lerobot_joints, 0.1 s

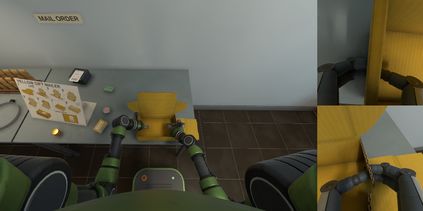R joints -12 -20 93 63 -30 42, 472 -120 31, 77 -6 -63, -8 -100 0, 0, tips 0 -7 125, 12 6 128, -12 8 132. L joints -3 -10 94 42 -73 79, 443 133 11, 24 0 -97, -1 -100 0, 5, tips 0 10 123, 12 -12 126, -12 -12 126. Torso joints 716. Base. Head 0 60. Camera 97 0 925, 50 0 -87, 0 -100 0
{"right_j1.pos": -11.8, "right_j2.pos": -20.5, "right_j3.pos": 92.5, "right_j4.pos": 62.7, "right_j5.pos": -30.2, "right_j6.pos": 42.2, "right_grip.pos": 0, "right_thumb_x.pos": 0.0, "right_thumb_y.pos": -6.7, "right_thumb_z.pos": 125.4, "right_index_x.pos": 11.5, "right_index_y.pos": 5.8, "right_index_z.pos": 127.8, "right_middle_x.pos": -11.5, "right_middle_y.pos": 7.5, "right_middle_z.pos": 132.0, "left_j1.pos": -3.0, "left_j2.pos": -9.8, "left_j3.pos": 93.7, "left_j4.pos": 41.5, "left_j5.pos": -73.1, "left_j6.pos": 78.8, "left_grip.pos": 4, "left_thumb_x.pos": 0.0, "left_thumb_y.pos": 9.8, "left_thumb_z.pos": 123.2, "left_index_x.pos": 11.5, "left_index_y.pos": -12.3, "left_index_z.pos": 126.5, "left_middle_x.pos": -11.5, "left_middle_y.pos": -12.3, "left_middle_z.pos": 126.5, "t1.pos": 715.5, "forward.pos": 0.0, "left.pos": 0.0, "turn_left.pos": 0.0, "pan.pos": -0.1, "tilt.pos": 60.0}

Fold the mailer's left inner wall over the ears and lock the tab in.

{"right_j1.pos": -12.3, "right_j2.pos": -20.5, "right_j3.pos": 90.4, "right_j4.pos": 68.4, "right_j5.pos": -28.1, "right_j6.pos": 35.4, "right_grip.pos": 0, "right_thumb_x.pos": 0.0, "right_thumb_y.pos": 8.6, "right_thumb_z.pos": 114.4, "right_index_x.pos": 11.5, "right_index_y.pos": -7.1, "right_index_z.pos": 120.3, "right_middle_x.pos": -11.5, "right_middle_y.pos": -10.3, "right_middle_z.pos": 119.9, "left_j1.pos": -2.7, "left_j2.pos": -9.9, "left_j3.pos": 94.5, "left_j4.pos": 41.5, "left_j5.pos": -73.8, "left_j6.pos": 79.1, "left_grip.pos": 0, "left_thumb_x.pos": 0.0, "left_thumb_y.pos": 2.5, "left_thumb_z.pos": 119.0, "left_index_x.pos": 11.5, "left_index_y.pos": -6.3, "left_index_z.pos": 123.5, "left_middle_x.pos": -11.5, "left_middle_y.pos": -6.8, "left_middle_z.pos": 124.3, "t1.pos": 714.7, "forward.pos": -0.1, "left.pos": 0.0, "turn_left.pos": 0.0, "pan.pos": -0.1, "tilt.pos": 60.0}
